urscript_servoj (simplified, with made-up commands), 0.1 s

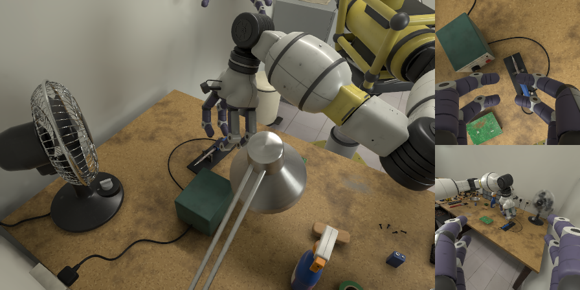R joints 146 41 -136 110 33 33 161, 671 -29 356, 14 96 -24, 98 -9 19, 202, tips 29 -117 235, 29 116 235, -29 116 235, -29 -116 235. L joints 103 51 -82 101 -100 104 -21, 765 464 106, 24 21 -95, 39 -92 -11, 35, tips 29 30 211, 29 -31 210, -29 -30 210, -29 31 211. Torso joints 360. Camera 825 1074 718, -5 -70 -72, -100 7 0
right: servoj([2.5450, 0.7182, -2.3779, 1.9142, 0.5752, 0.5796, 2.8124])
right: rq_move(0)
right: set_thumb([0.029, -0.117, 0.235])
right: set_index([0.029, 0.116, 0.235])
right: set_middle([-0.029, 0.116, 0.235])
right: set_ring([-0.029, -0.116, 0.235])
left: servoj([1.7922, 0.8903, -1.4309, 1.7686, -1.7423, 1.8231, -0.3674])
left: rq_move(210)
left: set_thumb([0.029, 0.030, 0.211])
left: set_index([0.029, -0.031, 0.210])
left: set_middle([-0.029, -0.030, 0.210])
left: set_ring([-0.029, 0.031, 0.211])
set_torso([0.360])

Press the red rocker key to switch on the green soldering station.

right: servoj([2.5416, 0.7187, -2.3777, 1.9156, 0.5751, 0.5773, 2.8096])
left: servoj([1.8134, 0.8892, -1.4800, 1.8060, -1.8211, 1.8410, -0.4352])
left: rq_move(211)
left: set_thumb([0.029, 0.031, 0.211])
left: set_index([0.029, -0.031, 0.211])
set_torso([0.362])
